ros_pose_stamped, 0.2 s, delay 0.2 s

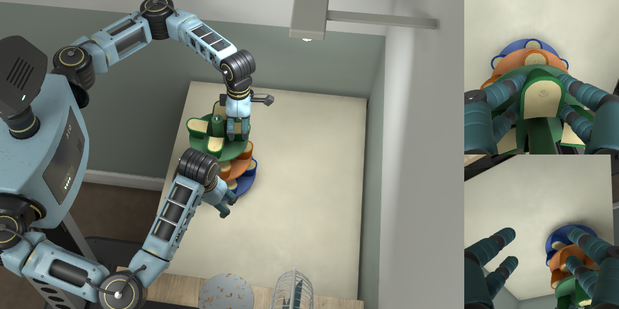R 465 3 259, 6 16 -99, -93 36 0, 55, tips 19 -36 131, 19 36 131, -19 36 131, -19 -36 131. L 489 243 235, 2 -16 -99, 8 -98 16, 29, tips 18 23 129, 19 -22 130, -19 -27 131, -19 25 130. Base. Camera 671 -664 1537, -12 53 -84, 99 16 -4
right_pose: {position: {x: 0.4646, y: 0.0027, z: 0.2589}, orientation: {x: -0.565, y: 0.821, z: 0.047, w: 0.070}}
right_gripper: {position: 0.0549}
right_thumb: {thumb_x: 0.0192, thumb_y: -0.0355, thumb_z: 0.1307}
right_index: {index_x: 0.0186, index_y: 0.0356, index_z: 0.1312}
right_middle: {middle_x: -0.0186, middle_y: 0.0363, middle_z: 0.1309}
right_ring: {ring_x: -0.0186, ring_y: -0.0363, ring_z: 0.1312}
left_pose: {position: {x: 0.4889, y: 0.2434, z: 0.2347}, orientation: {x: 0.996, y: 0.040, z: 0.005, w: 0.081}}
left_gripper: {position: 0.0292}
left_thumb: {thumb_x: 0.0183, thumb_y: 0.0230, thumb_z: 0.1294}
left_index: {index_x: 0.0186, index_y: -0.0223, index_z: 0.1302}
left_middle: {middle_x: -0.0186, middle_y: -0.0273, middle_z: 0.1312}
left_ring: {ring_x: -0.0186, ring_y: 0.0251, ring_z: 0.1303}
base: {forward: 0.0000, left: 0.0000, turn_left: 0.000}

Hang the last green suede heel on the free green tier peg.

right_pose: {position: {x: 0.4645, y: 0.0024, z: 0.2589}, orientation: {x: -0.565, y: 0.821, z: 0.047, w: 0.070}}
right_gripper: {position: 0.0555}
right_thumb: {thumb_x: 0.0191, thumb_y: -0.0363, thumb_z: 0.1307}
right_index: {index_x: 0.0186, index_y: 0.0365, index_z: 0.1307}
right_middle: {middle_x: -0.0186, middle_y: 0.0360, middle_z: 0.1309}
right_ring: {ring_x: -0.0186, ring_y: -0.0364, ring_z: 0.1311}
left_pose: {position: {x: 0.4887, y: 0.2438, z: 0.2365}, orientation: {x: 0.996, y: 0.040, z: 0.005, w: 0.081}}
left_gripper: {position: 0.0338}
left_thumb: {thumb_x: 0.0183, thumb_y: 0.0268, thumb_z: 0.1294}
left_index: {index_x: 0.0186, index_y: -0.0257, index_z: 0.1303}
left_middle: {middle_x: -0.0186, middle_y: -0.0308, middle_z: 0.1312}
left_ring: {ring_x: -0.0186, ring_y: 0.0287, ring_z: 0.1304}
base: {forward: -0.0001, left: 0.0002, turn_left: 0.000}
